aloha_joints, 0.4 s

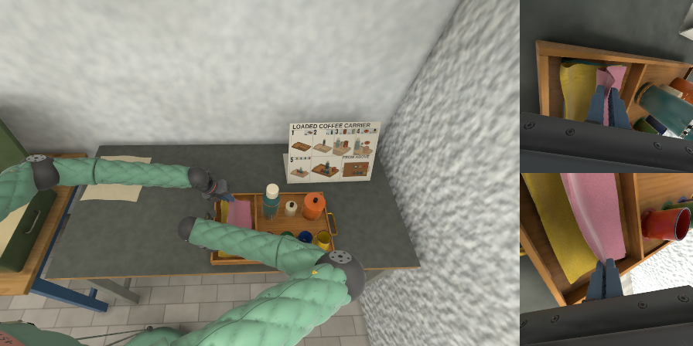R joints 68 49 -109 121 43 -101 68, 561 -297 895, 14 -55 -82, 20 -80 57, 2. L joints 64 13 -93 83 67 -44 87, 762 -243 895, 14 -55 -82, 21 -80 57, 8. Torso joints 874. Base. Camera 233 -463 1902, 57 10 -82, 22 -98 3
[1.116, 0.231, -1.622, 1.455, 1.164, -0.769, 1.522, 0.07, 1.184, 0.856, -1.898, 2.118, 0.754, -1.768, 1.186, 0.02, 0.874, 0.000, 0.000, 0.000]

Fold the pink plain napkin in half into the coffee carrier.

[1.076, 0.282, -1.619, 1.480, 1.157, -0.675, 1.487, 0.07, 1.153, 0.780, -1.920, 2.083, 0.722, -1.840, 1.243, 0.04, 0.874, 0.000, 0.000, 0.000]
